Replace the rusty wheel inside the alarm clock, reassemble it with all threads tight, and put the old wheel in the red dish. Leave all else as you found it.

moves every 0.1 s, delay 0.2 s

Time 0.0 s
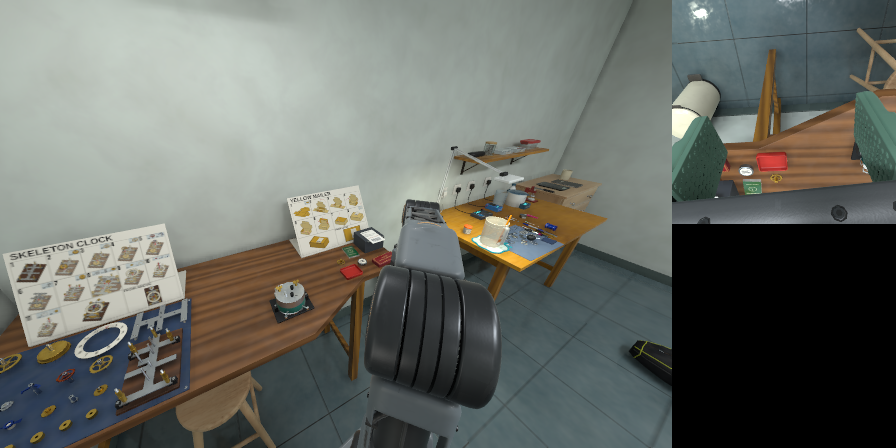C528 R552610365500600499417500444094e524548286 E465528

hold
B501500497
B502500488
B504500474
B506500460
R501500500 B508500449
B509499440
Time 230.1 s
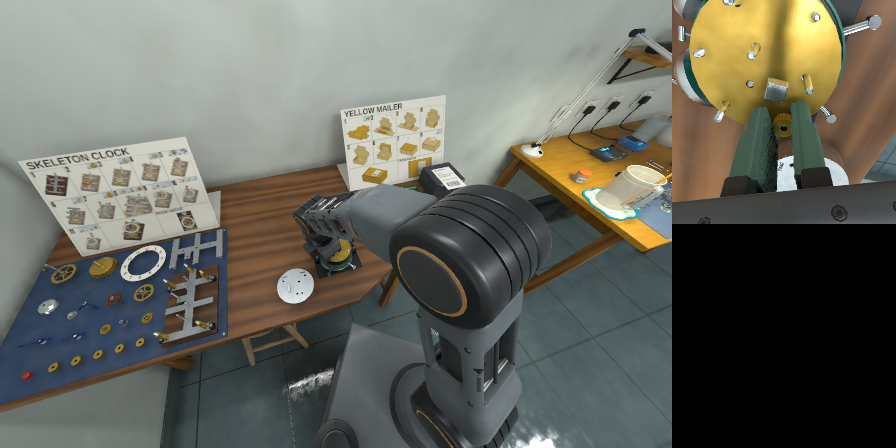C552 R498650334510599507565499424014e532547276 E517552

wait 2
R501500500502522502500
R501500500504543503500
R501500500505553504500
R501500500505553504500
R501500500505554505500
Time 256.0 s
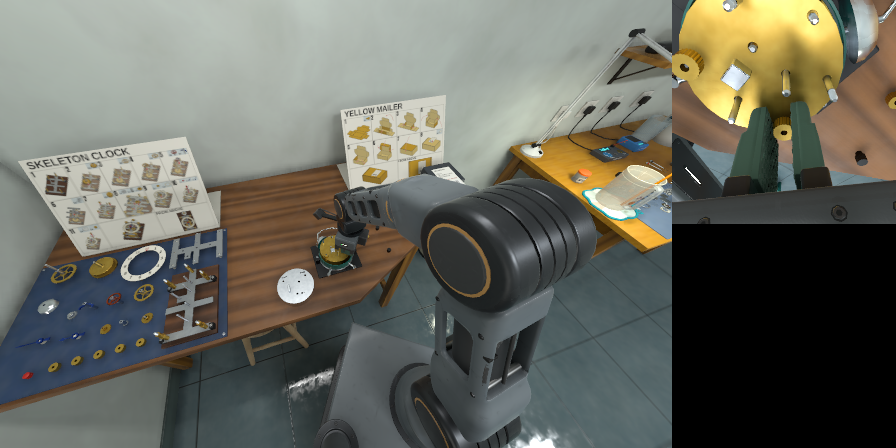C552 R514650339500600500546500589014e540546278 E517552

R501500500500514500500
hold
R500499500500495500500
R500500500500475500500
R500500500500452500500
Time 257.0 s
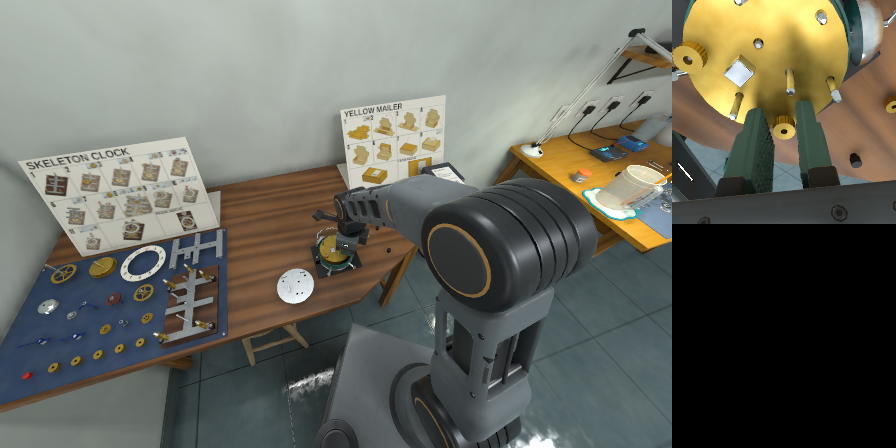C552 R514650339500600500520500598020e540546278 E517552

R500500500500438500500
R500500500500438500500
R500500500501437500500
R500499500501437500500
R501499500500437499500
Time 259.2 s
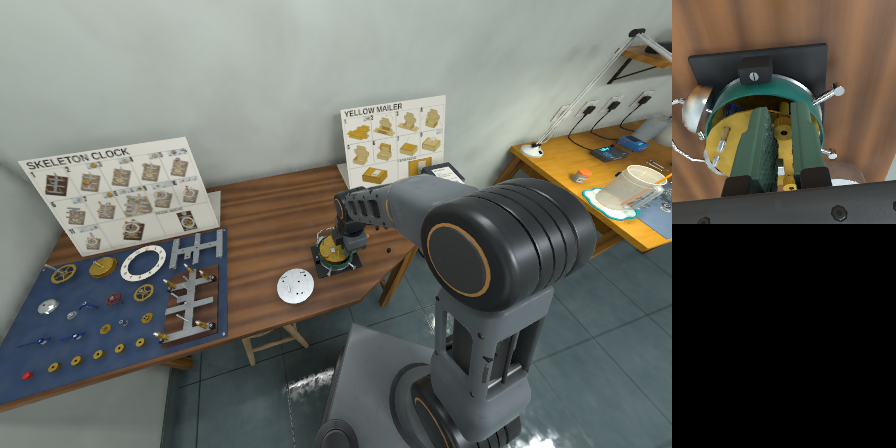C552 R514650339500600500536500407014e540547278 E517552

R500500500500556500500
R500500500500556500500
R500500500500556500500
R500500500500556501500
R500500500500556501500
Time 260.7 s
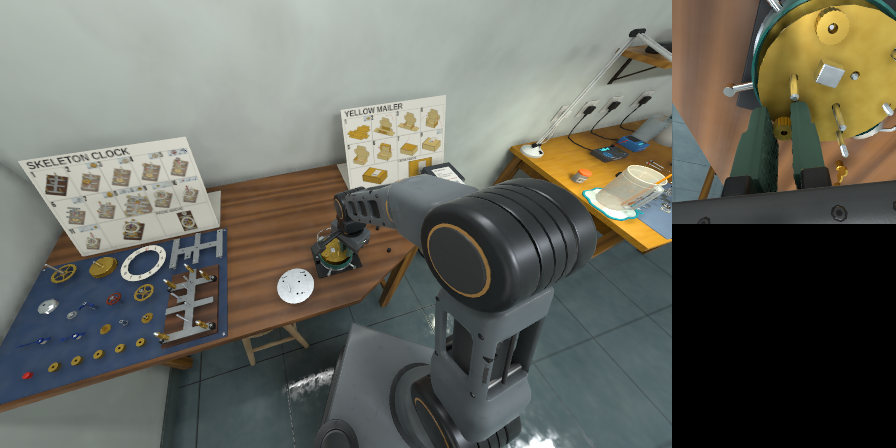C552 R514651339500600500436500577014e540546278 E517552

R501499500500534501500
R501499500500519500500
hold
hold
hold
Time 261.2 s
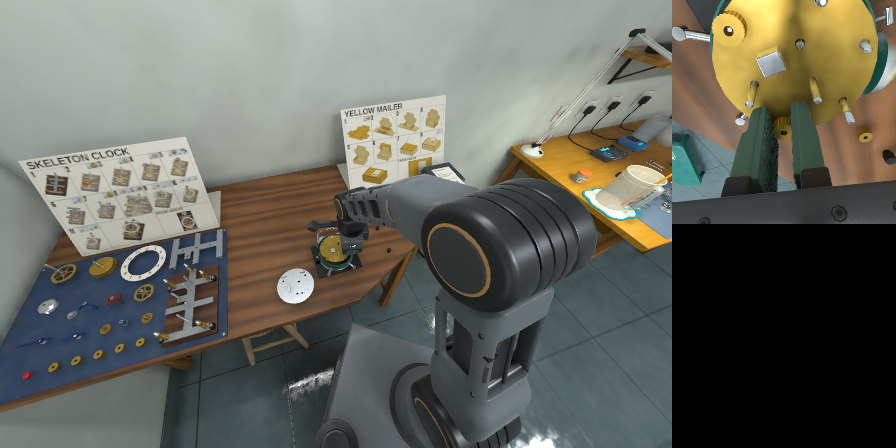C552 R514651339500600500492500600014e540546278 E517552

R501499500500500500510
R501499500500500500506
hold
hold
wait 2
R500494500500495500504
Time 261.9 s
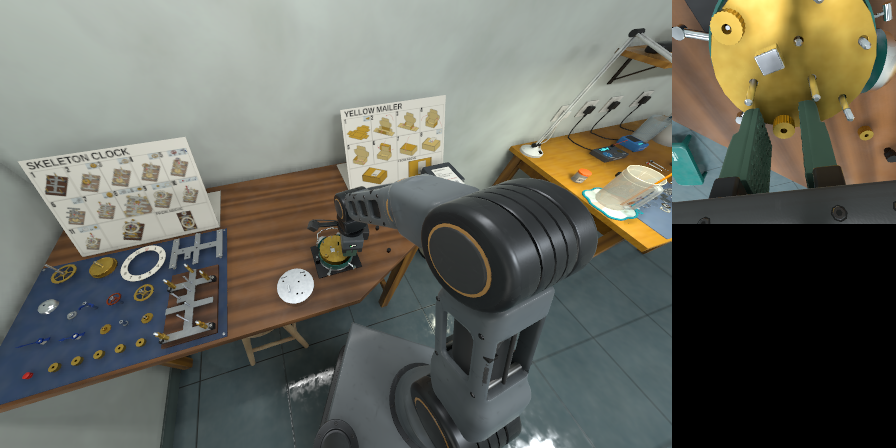C552 R514650339500600500493500600024e540546278 E517552

R501483500500487500500
R504474505500472500500
R510472512500456500500
R516479519500445500500
R520490525500442499500
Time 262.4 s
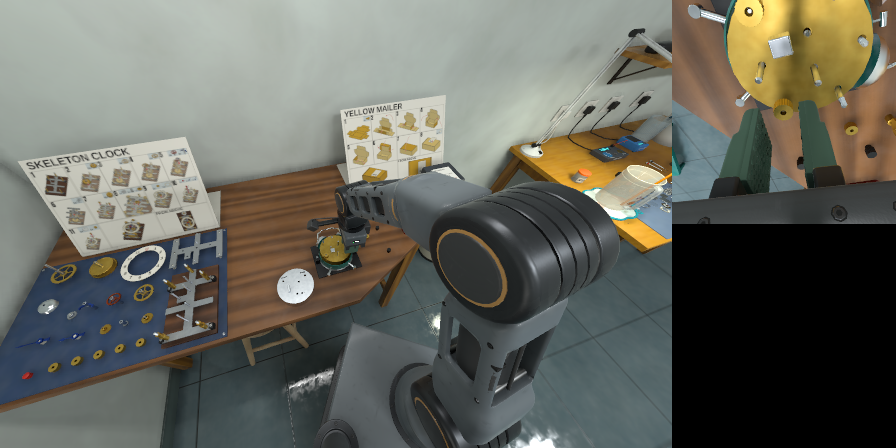C552 R515646339500600500480500598024e541545275 E517552

R522503527500441499500
R521513527500441499500
R520521524501441500500
R517527521501440500500
R513530516501442500500
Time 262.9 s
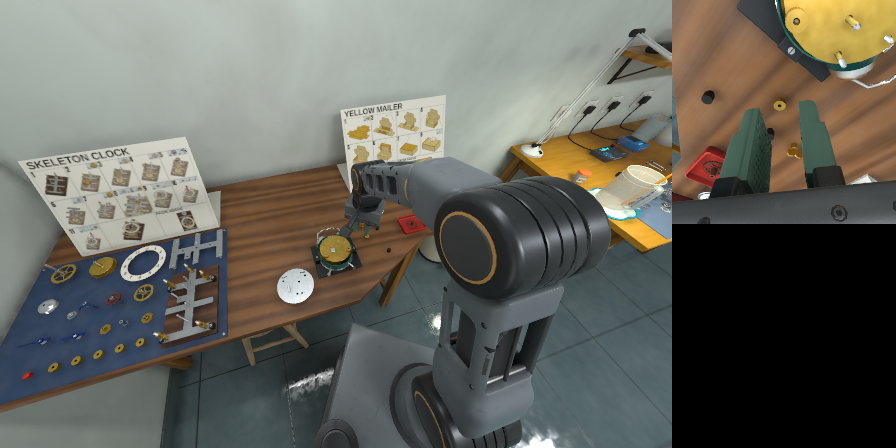C552 R525641352500600500404500527024e543547281 E517552

R509532512500444499500
R506529507500451499500
R503524504501462500500
R501515501501476500500
R500506500500489500500
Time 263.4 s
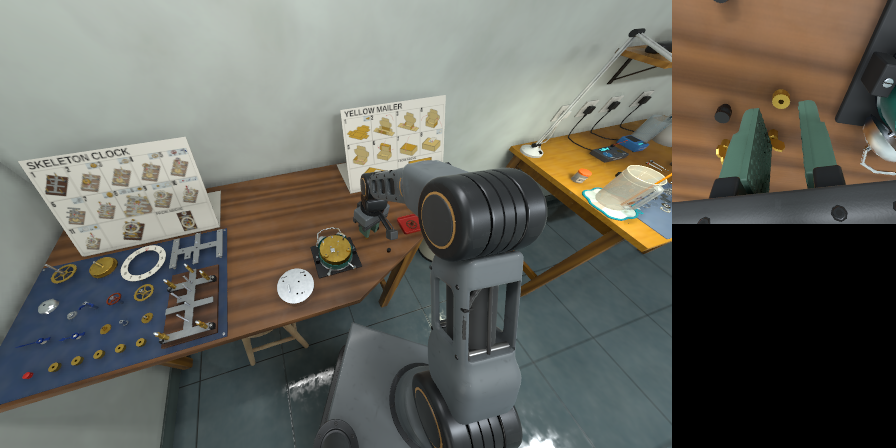C552 R531656359500600499425500434024e544554293 E517552

R500501500500497500500
hold
hold
R500505500
R500509500
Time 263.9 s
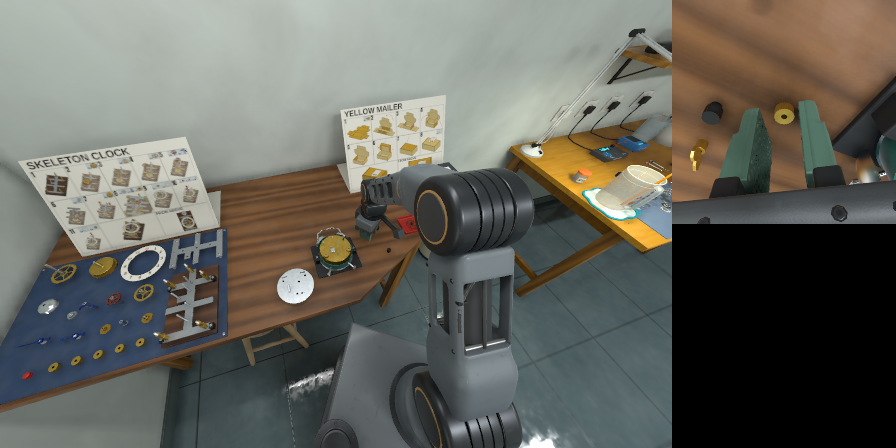C552 R532660360500600500442500419024e543556295 E517552

R500511500
R500509500
R500505500
R500502500
hold
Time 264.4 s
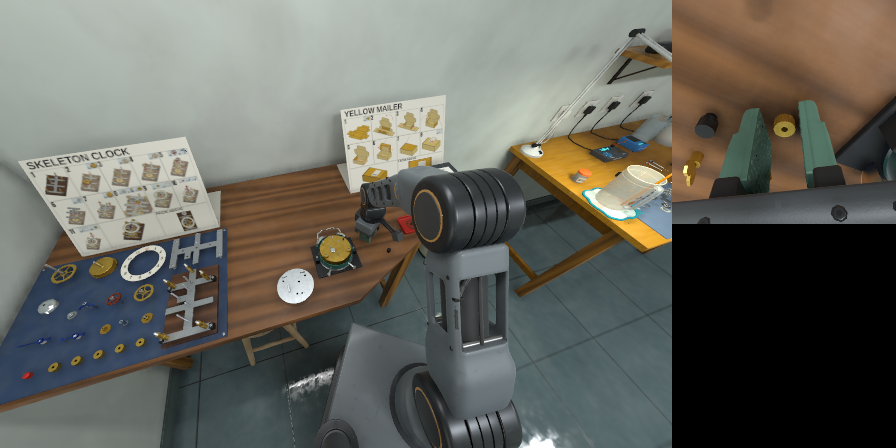C552 R532664360500600500441500419024e543557297 E517552

R500500500500500500476
hold
hold
hold
hold
hold
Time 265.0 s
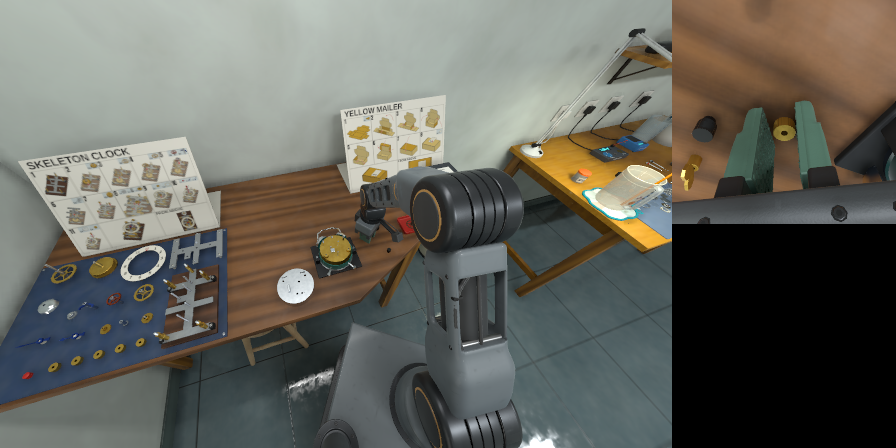C552 R532665360500600500441500419015e543558297 E517552

hold
hold
R500488500500487500500
R499475499500473500500
R496464498500458500500
R493461497500447500500
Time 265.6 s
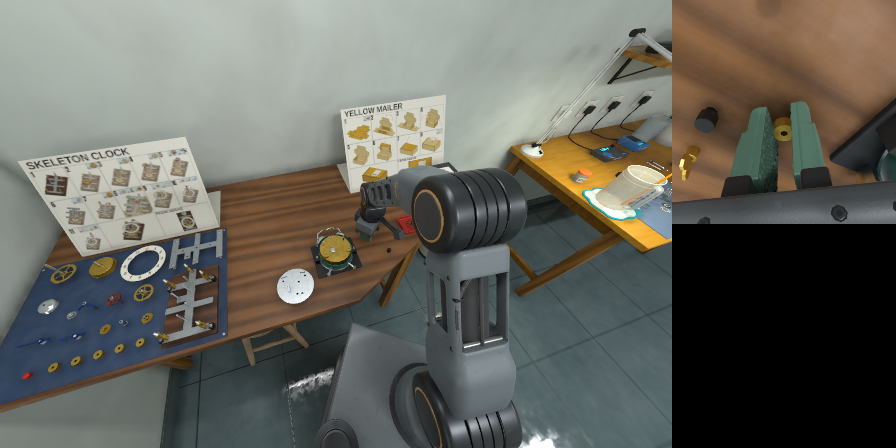C552 R532662360500600500452500413014e543557296 E517552

R487460496500441499500
R481463494500440499500
R473471492500440500500
R467480490500440500500
R462490488500440500500
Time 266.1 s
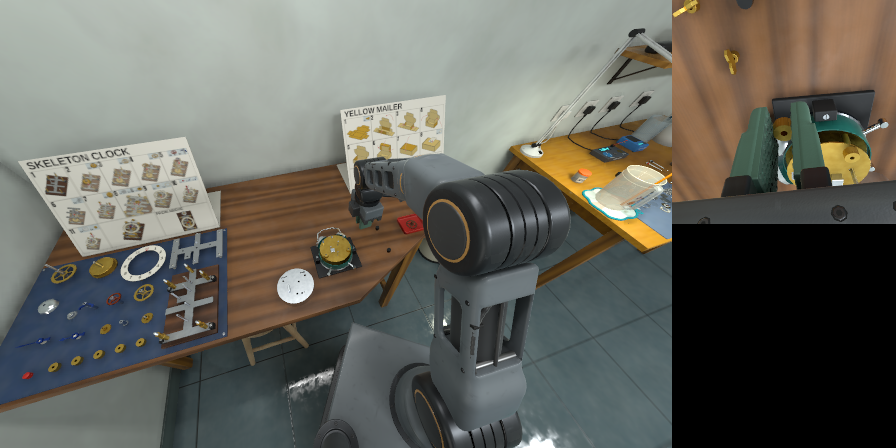C552 R525642358501600500545500411014e543550287 E517552

R461499488500441500500
R464509489500445500500
R469515491500450500500
R480516494500462500500
R490514497500476501500
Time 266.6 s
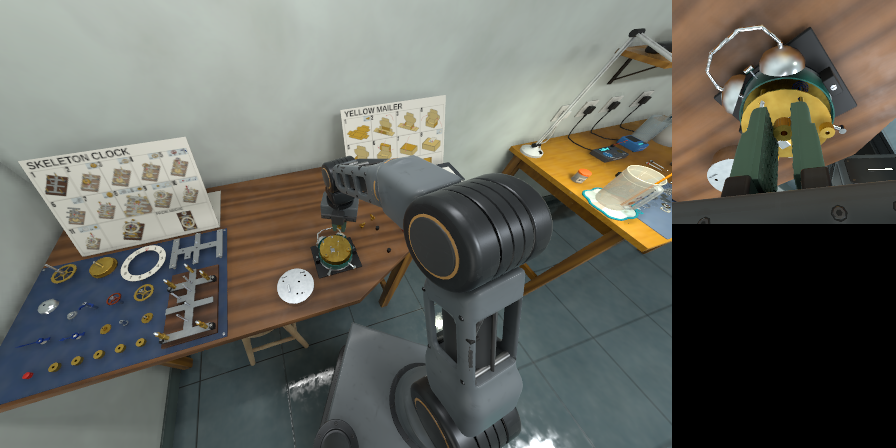C552 R508640353501600500599499484014e537550283 E517552

R497509499500489501500
R499503500500496500500
R500500500
hold
hold
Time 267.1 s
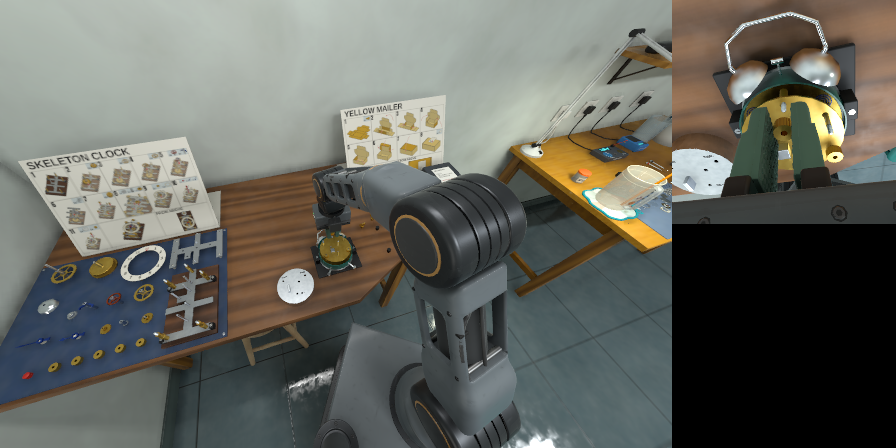C552 R502645351500600500597500524014e534551285 E517552

R501502500
R500504501
R500506501
R500506500
R501506500
R500505500
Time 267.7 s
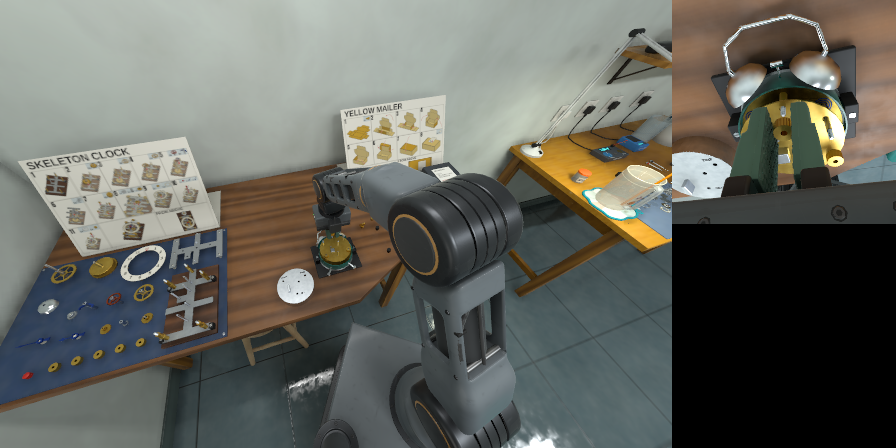C552 R502647351500600500597500524014e533552286 E517552

R500505500
R500506500
R500507500
R500506500
R500500500
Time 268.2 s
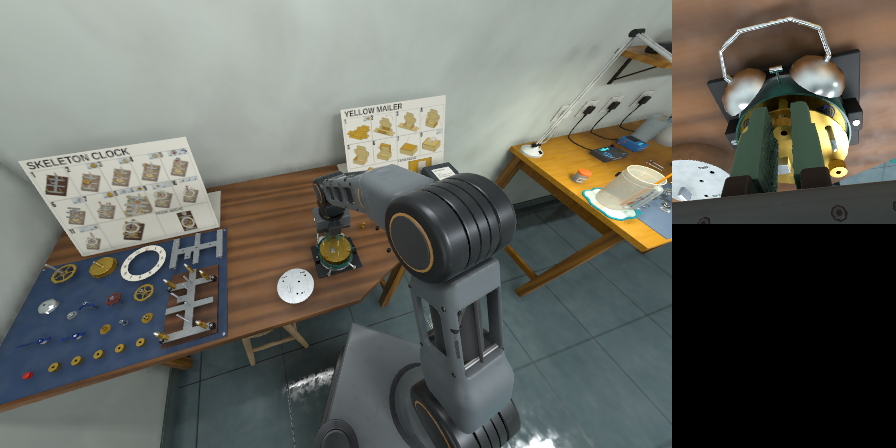C552 R502650351500600500597500524014e533553287 E517552

hold
hold
hold
hold
hold
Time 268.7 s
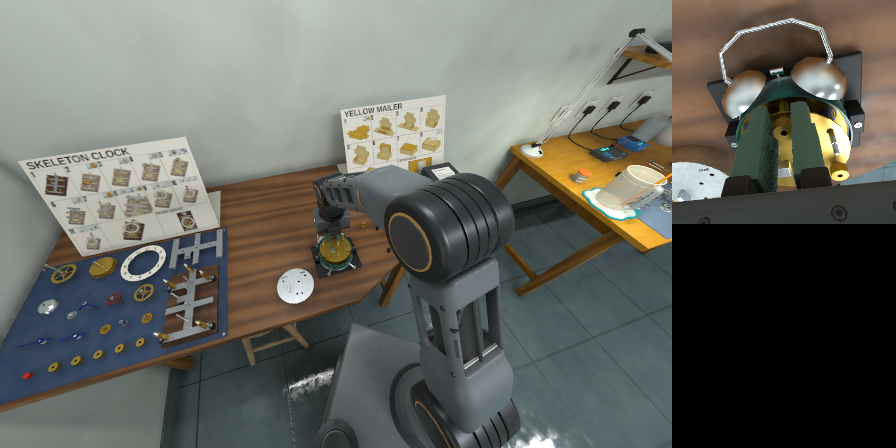C552 R502650351500600500597500524014e533553287 E517552

R501500500500525500500
R501500500500550500500
R501500500500562501500
R501500500500562501500
R500500500499563500500
R500500500499563500500
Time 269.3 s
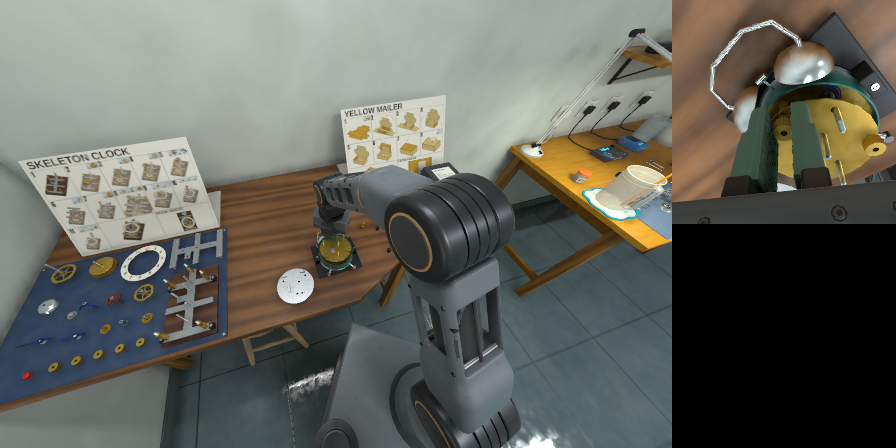C552 R502650351500600500591500458014e533553287 E517552

R500500500500563500500
R500500500500562500500
R500500500500562501500
R500500501500563501500
R500500501500563501500
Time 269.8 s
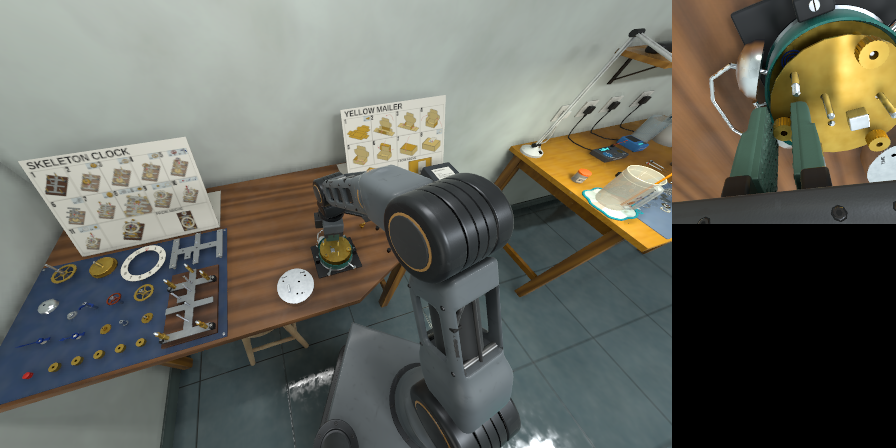C552 R502650351500600500502500400014e533553287 E517552

R500500501500562500500
R500499501500562500500
R500499501500563501500
R500499501500563501500
R500499501500563501500
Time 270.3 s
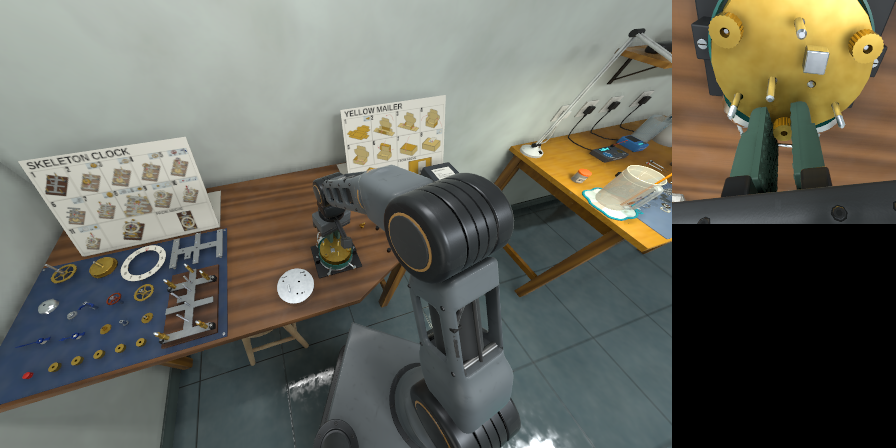C552 R502650351500600500411500455014e533553287 E517552

R501499501500563501500
R501499501500563501500
R501499501500563501500
R501499501500562500500
R501499501500562500500
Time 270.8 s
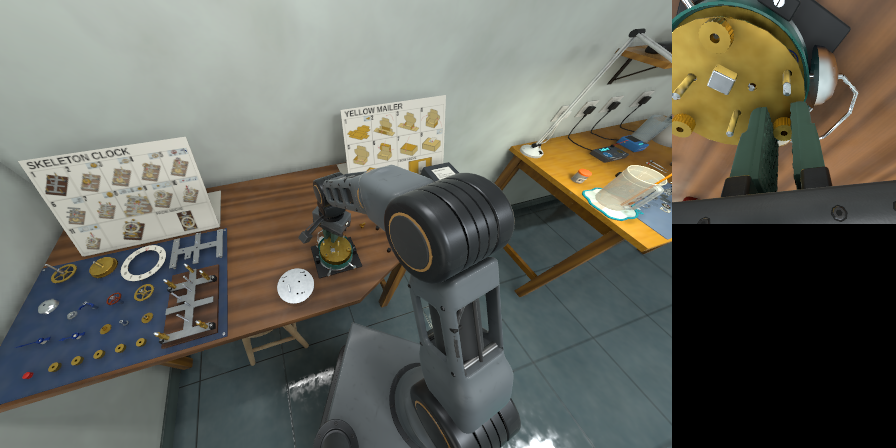C552 R502650351500600500421500562014e533553287 E517552

R501499501500563500500
R501499501500563500500
R501499501500563501500
R501499500500563501500
R501499500500559500510
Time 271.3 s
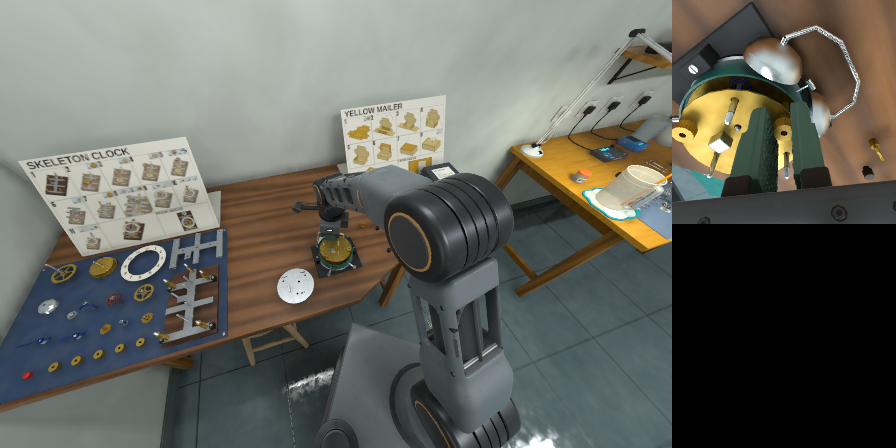C552 R502650351500600500521500598014e533553287 E517552

R501499500500538500506
R501499500500515500500
hold
hold
hold
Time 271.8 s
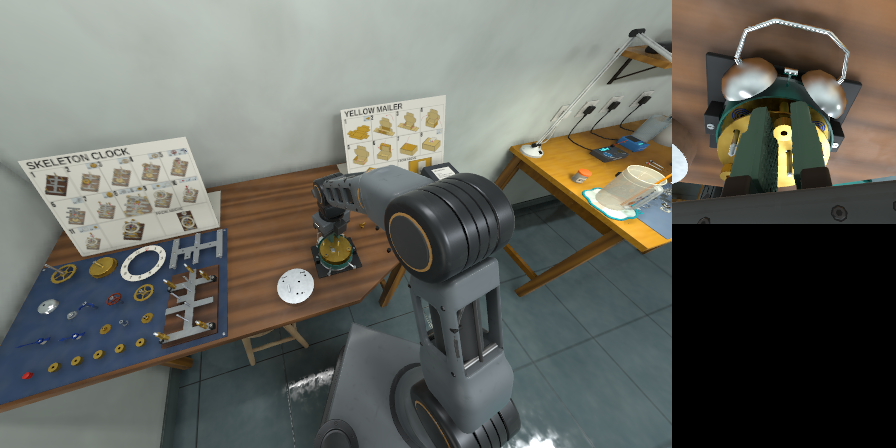C552 R502650351500600500578500562014e533553287 E517552

R500500500500495500500
R500500500500475500500
R500500500500452500500
R500500500500440500500
R500500500500438499500
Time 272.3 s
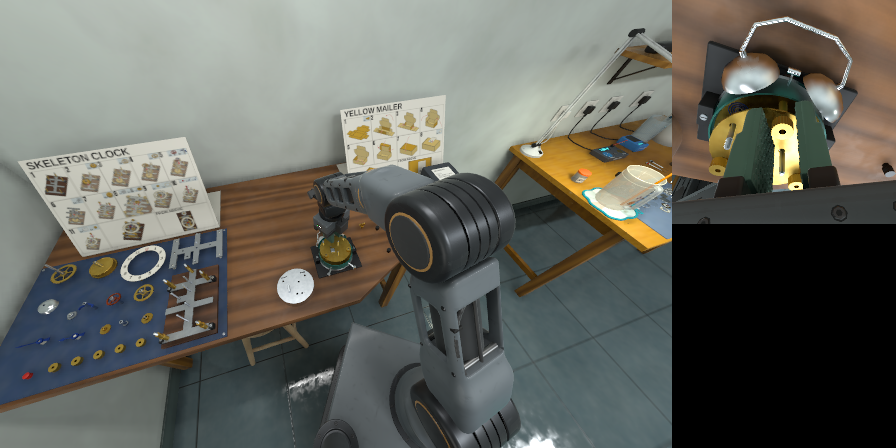C552 R502650351500600500569500572020e533553287 E517552

R500500500500437499500
R500500500500437500500
R500500500500437500500
R501500500500438500500
R500500500500437500500
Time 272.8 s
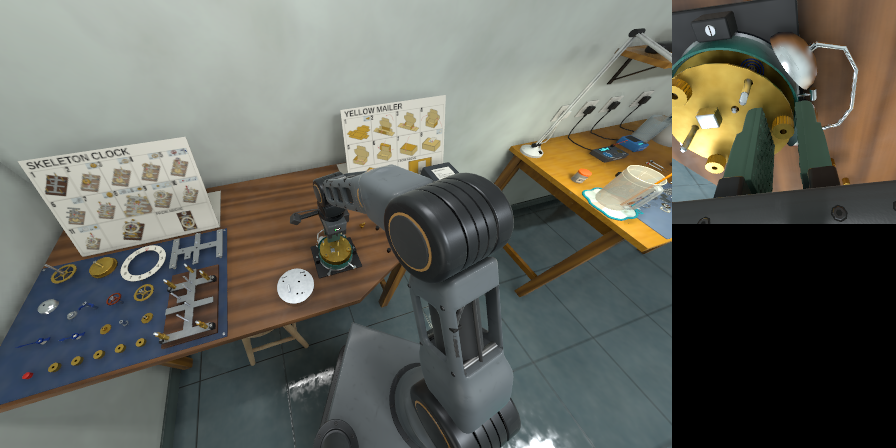C552 R502650351500600500456500590020e533553287 E517552

R500500500500437500500
R500500500501437500500
R500500500501438500500
R500500500500438500500
R500500500500437499500
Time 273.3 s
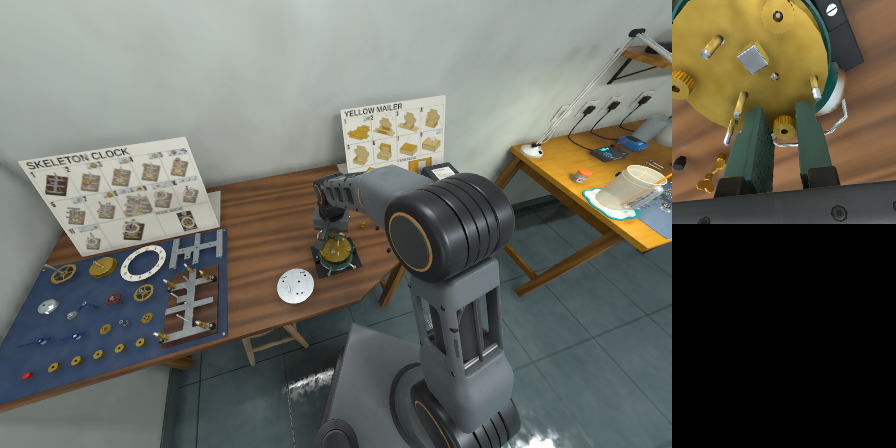C552 R502650351500600500400500499020e533553287 E517552

R500500500500437499500
R500500500500437500500
R500500500500438500500
R501500500500438500500
R500499500501437500500
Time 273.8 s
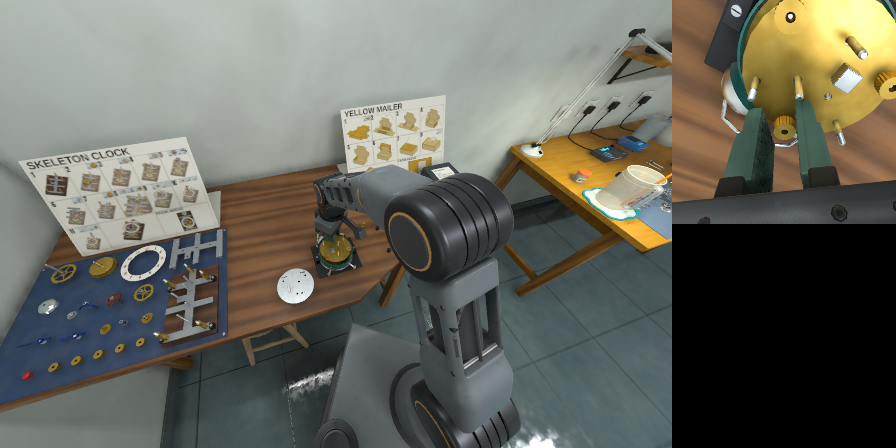C552 R502650351500600500458500409020e533553287 E517552

R500499500501437500500
R500500500501437500500
R500500500500437499500
R500500500500438499500
R500500500500438500500
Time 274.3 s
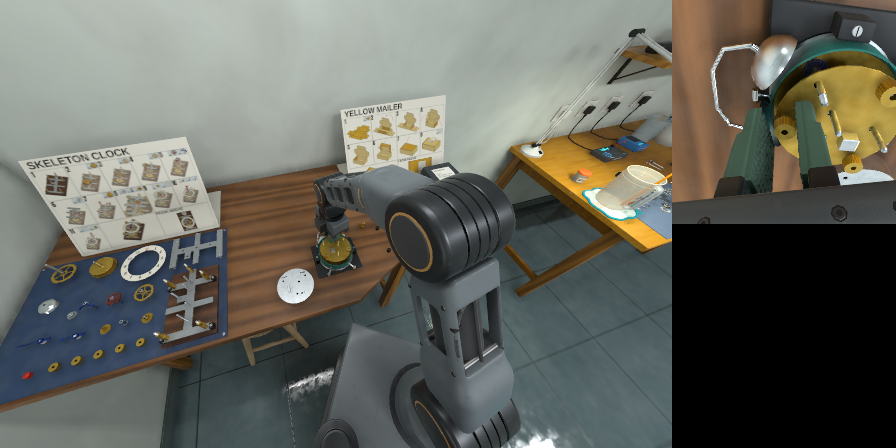C552 R502650351500600500564500423020e533553287 E517552

R500500500500437500500
R501500500500441500500
R500500500501462500500
hold
R500500500500498500500
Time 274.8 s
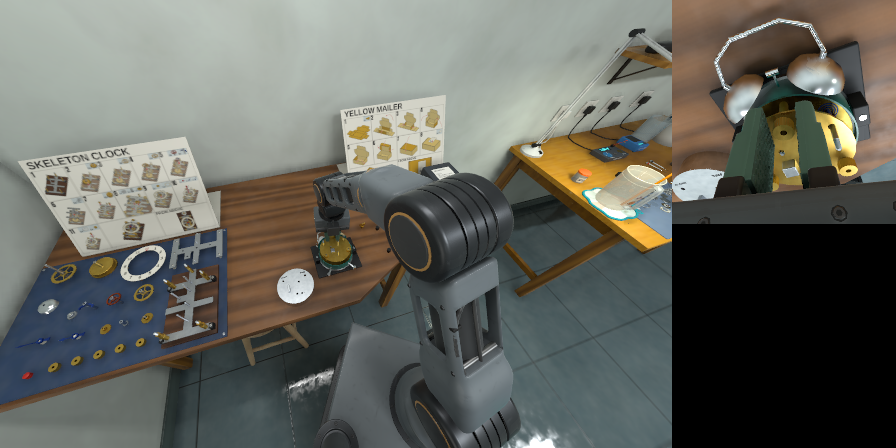C552 R502650351500600500598500519020e533553287 E517552

hold
hold
hold
R500501499500500500480
hold
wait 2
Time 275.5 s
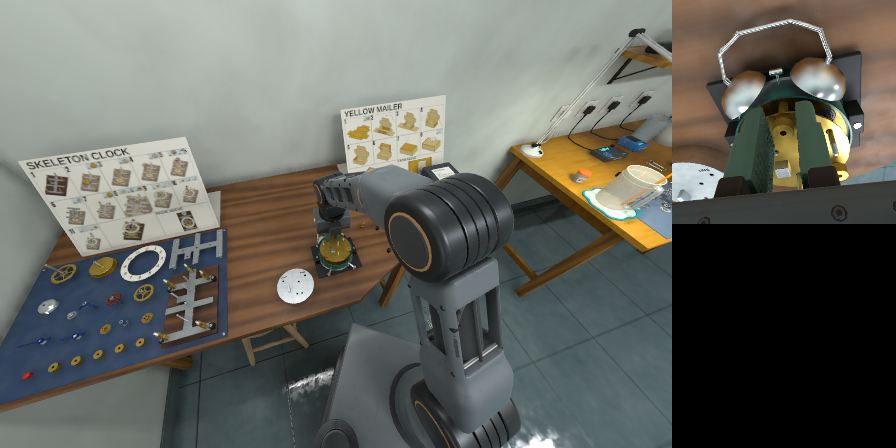C552 R502650351500600500597500524020e533553287 E517552

hold
hold
R501500500500504500500
R501500500500525500500
R501500500500548500500
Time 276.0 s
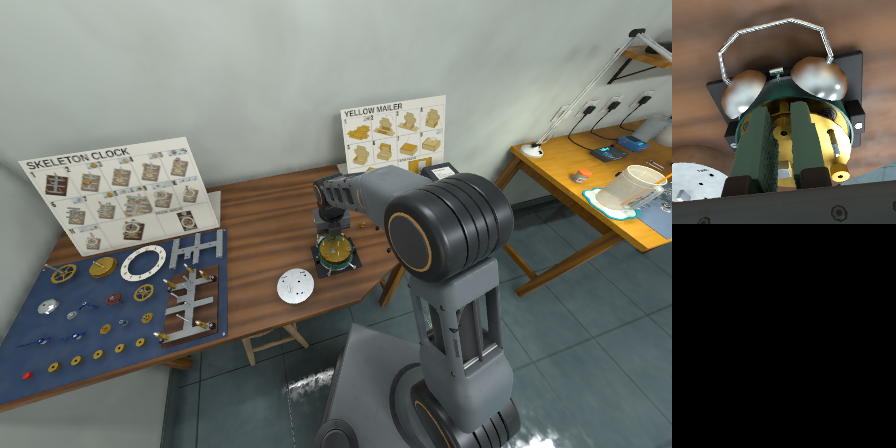C552 R502651351500600500597500523014e533553287 E517552

R501500500500560500500
R501500500500562501500
R501500500500563501500
R501500500500563500500
R501500500499563500500
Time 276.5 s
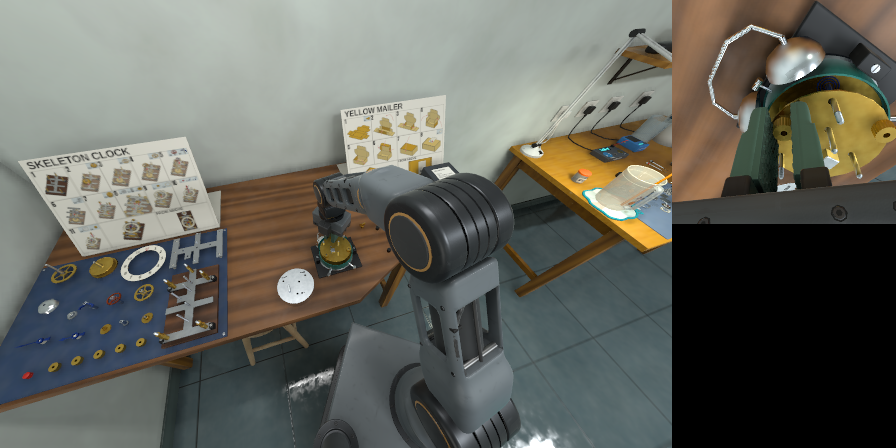C552 R502651351500600500579500439014e533553287 E517552

R501500500499563500500
R501500500499562500500
R501500500500562500500
R501500500500563500500
R501500500500563501500
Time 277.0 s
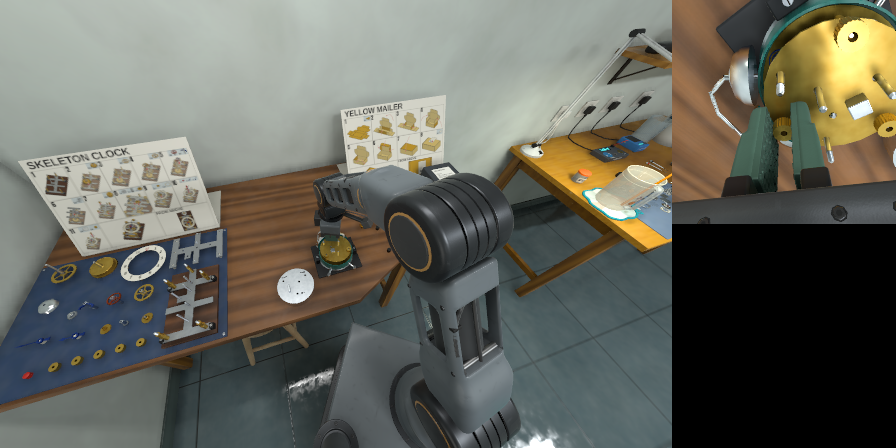C552 R502651351500600500490500401014e533553287 E517552

R501500500500563501500
R501500500499563501500
R501499500499563500500
R501499500499562500500
R501499500500562500500
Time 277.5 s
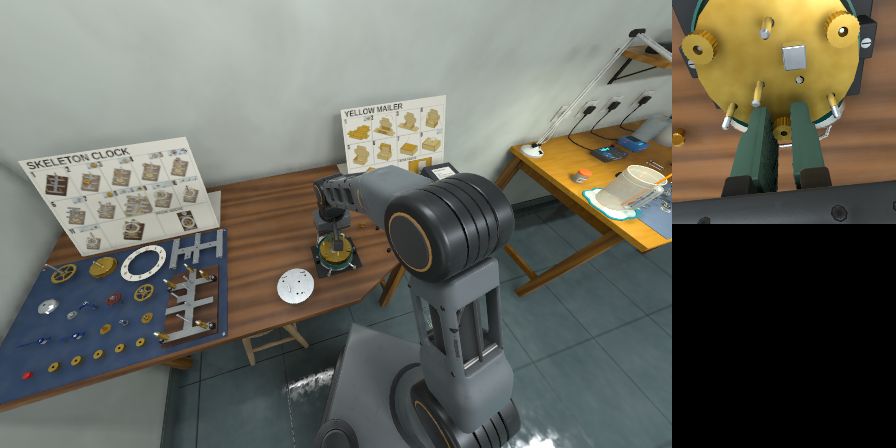C552 R502651351500600500403500477014e533553287 E517552

R501499500500563500500
R501499500500563500500
R501499500500563501500
R501499500500563501500
R501499500500562500500
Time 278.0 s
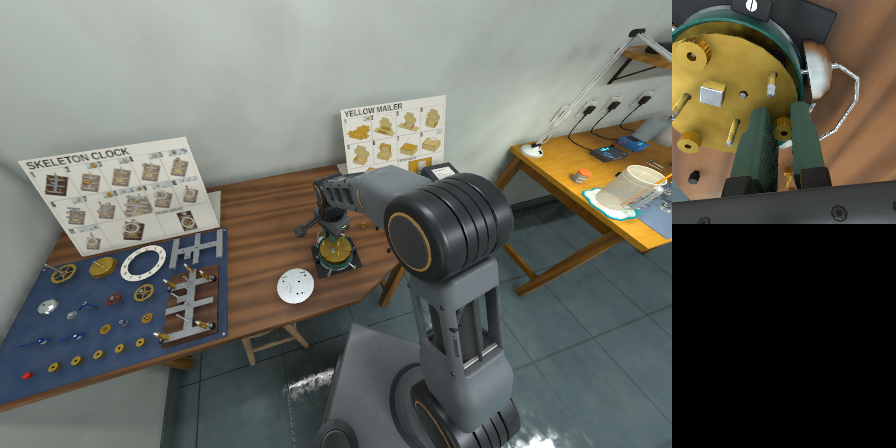C552 R502651351500600500437500578014e533553287 E517552

R501499500500562500500
R501499500500563500500
R501499500500563500500
R501499500499558500510
R501499500500538501506
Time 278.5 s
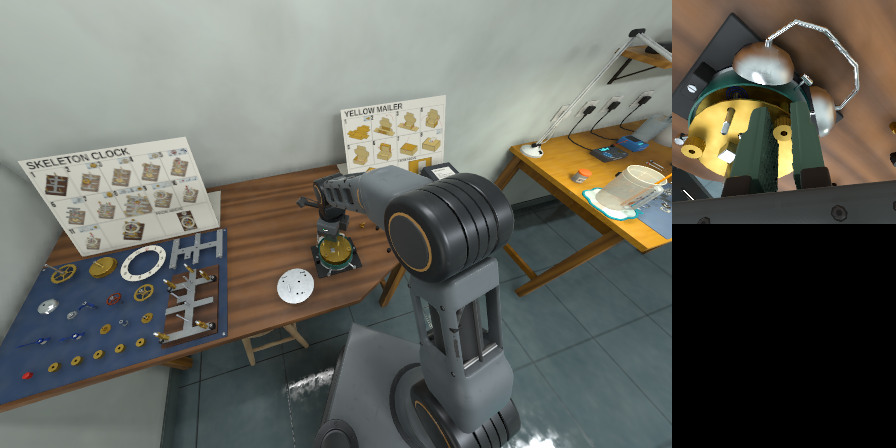C552 R502651351500600500543500590014e533553287 E517552

R501499500500515500500
hold
R499500500500495500500
R499500500500475500500
R500500500500452500500
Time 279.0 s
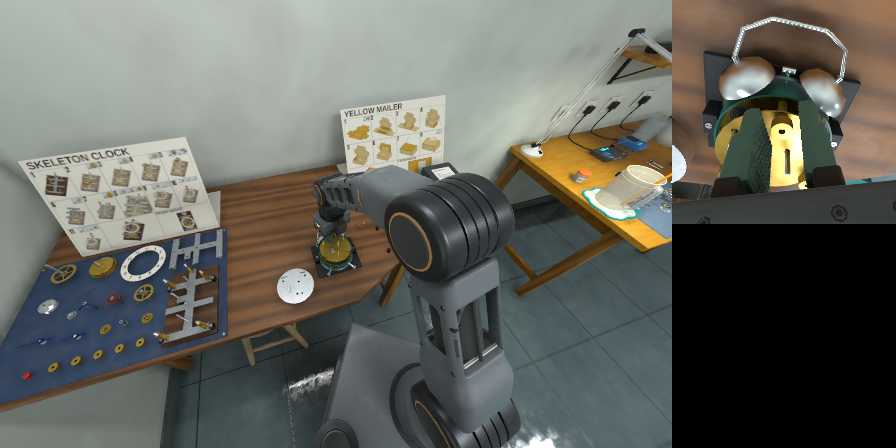C552 R502650351500600500578500563020e533553287 E517552

R500500500500440500500
R500500500500438500500
R500500500500437500500
R500500500500437500500
R501500500501437500500
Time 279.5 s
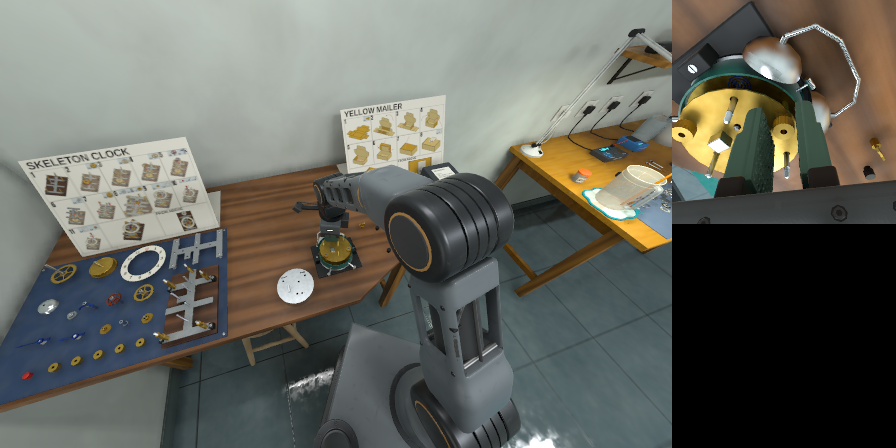C552 R502650351500600500500500600020e533553287 E517552

R501500500501437500500
R500500500500438500500
R500500500500438499500
R500500500500437499500
R500500500500437500500
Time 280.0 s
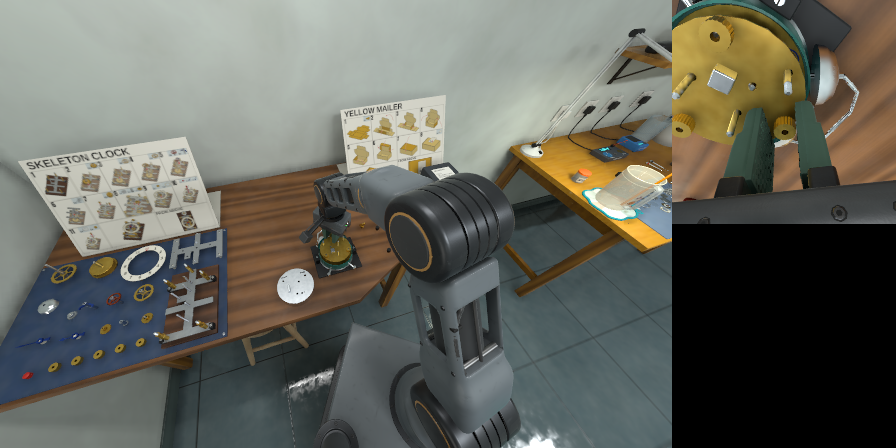C552 R502651351500600500410500543020e533553287 E517552

R500500500500437500500
R500500500500438500500
R500499500501437500500
R500500500501437500500
R500500500500437500500
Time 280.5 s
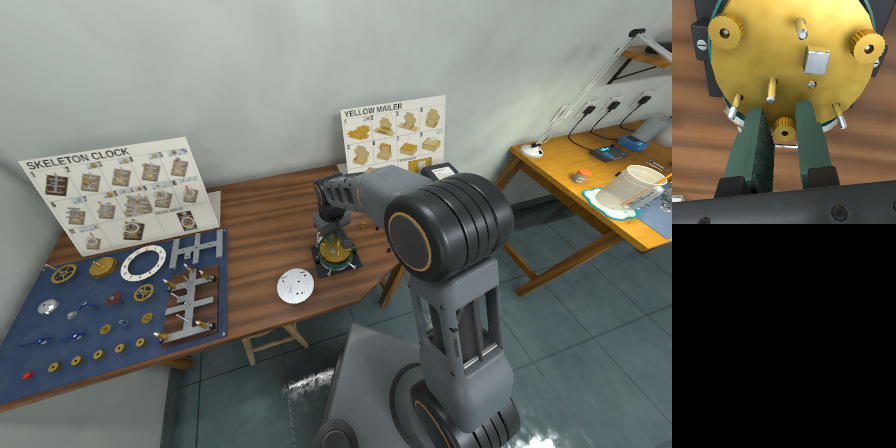C552 R502651351500600500422500437020e533553287 E517552

R500500500500438499500
R500500500500438499500
R500500499500441500500
R500500500500462500500
hold
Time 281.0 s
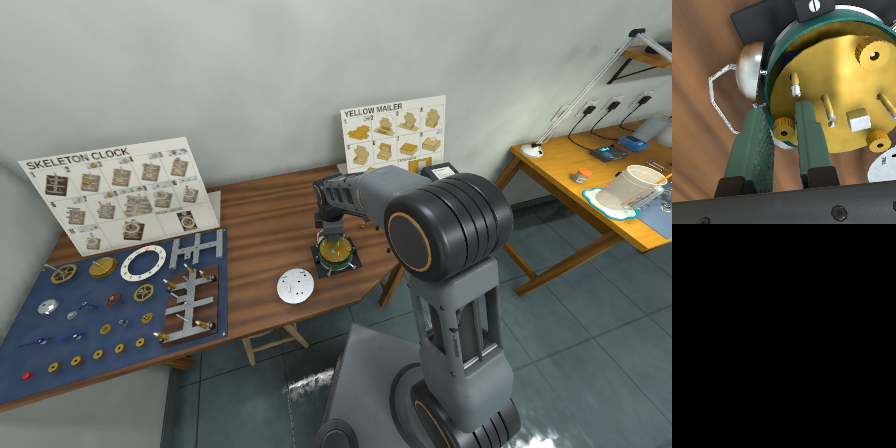C552 R502651351500600500523500403020e533553287 E517552

R500500500500498500500
hold
hold
R501500500500500500480
hold
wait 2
